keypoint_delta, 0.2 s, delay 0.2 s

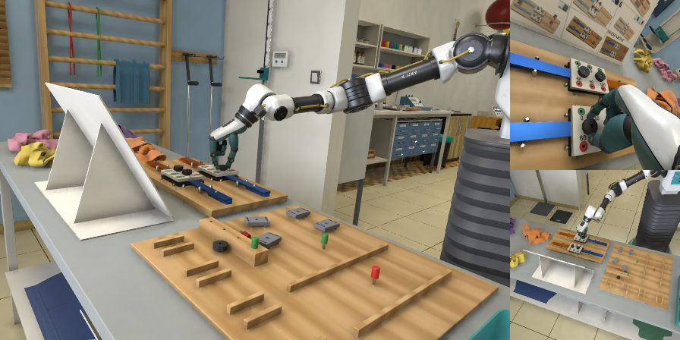R -78 254 1066, 0 100 0, -99 0 -16, 8, tips 6 30 125, 23 61 126, 7 44 69, -10 42 62, -22 41 56. Base. Camera 315, 2 24 97, 100 -7 0

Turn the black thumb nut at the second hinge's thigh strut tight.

R500500500493500499508500502t512512496i494490496m500500499r500500500l501500499 B500500500
